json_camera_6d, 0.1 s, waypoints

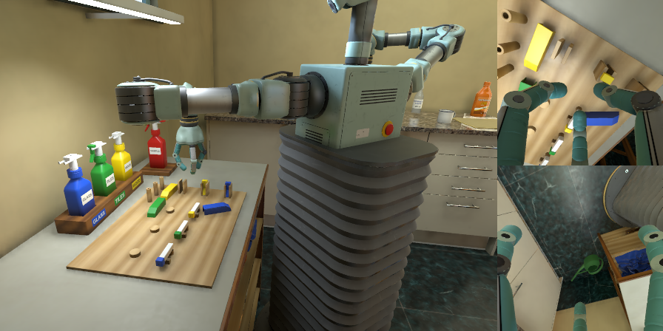R 489 -294 1290, -2 93 36, -86 17 -48, 142, tips 0 -82 147, 71 41 147, -71 41 147. L -196 6 1004, -2 93 36, 65 -26 71, 38, tips 0 27 147, 23 -13 146, -23 -14 146. Base. Camera 494, 2 -93 -36
{"right": {"position": [0.489, -0.294, 1.290], "rotation": [0.509, 0.321, -0.799, -0.861, 0.167, -0.481], "gripper": 0.142, "thumb": [0.000, -0.082, 0.147], "index": [0.071, 0.041, 0.147], "middle": [-0.071, 0.041, 0.147]}, "left": {"position": [-0.196, 0.006, 1.004], "rotation": [-0.761, -0.252, 0.598, 0.648, -0.264, 0.714], "gripper": 0.038, "thumb": [0.000, 0.027, 0.147], "index": [0.023, -0.013, 0.146], "middle": [-0.023, -0.014, 0.146]}, "base": [0.000, 0.000, 0.000]}

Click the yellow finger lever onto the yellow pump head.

{"right": {"position": [0.488, -0.294, 1.290], "rotation": [0.509, 0.322, -0.798, -0.861, 0.166, -0.481], "gripper": 0.142, "thumb": [0.000, -0.082, 0.147], "index": [0.071, 0.041, 0.147], "middle": [-0.071, 0.041, 0.147]}, "left": {"position": [-0.166, 0.019, 1.017], "rotation": [-0.455, -0.333, 0.826, 0.890, -0.149, 0.431], "gripper": 0.038, "thumb": [0.000, 0.027, 0.146], "index": [0.024, -0.014, 0.147], "middle": [-0.023, -0.014, 0.146]}, "base": [0.000, 0.000, 0.000]}
